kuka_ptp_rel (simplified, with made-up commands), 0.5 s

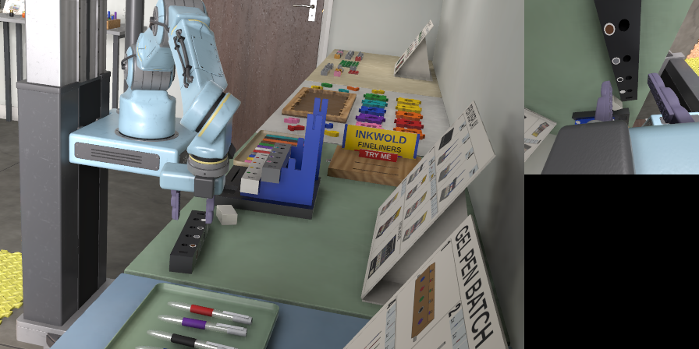R joints 60 62 -1 53 -21 88 -6, 392 -565 65, -2 17 -98, -99 -14 0, 47. Torso joints 471. Base. Camera 667 -1573 494, -17 93 -31, 97 21 9

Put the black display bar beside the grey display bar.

PTP_REL {A1 0.10, A2 2.42, A3 0.21, A4 1.19, A5 1.84, A6 -4.87, A7 1.63}
